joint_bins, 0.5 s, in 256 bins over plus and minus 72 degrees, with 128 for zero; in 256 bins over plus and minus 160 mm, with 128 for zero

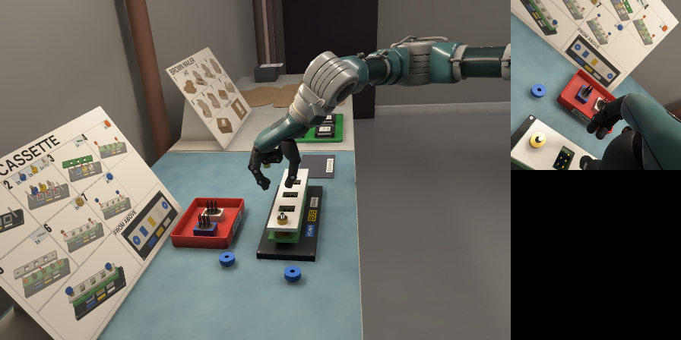R joints 85 41 -81 99 52 -80 62, 626 -121 970, 1 -5 -100, 100 -7 1, 29, tips 15 25 124, 24 68 125, 7 69 125, -10 40 66, -22 39 59. Torso joints 654. Base. Camera 542 588 1325, 16 -90 -42, -99 -13 -9

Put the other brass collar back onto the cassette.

122 148 132 116 137 148 101 75 128 128 128 128 128 128 128 128 128 128 128 128 128 128 128 132 128 128 128
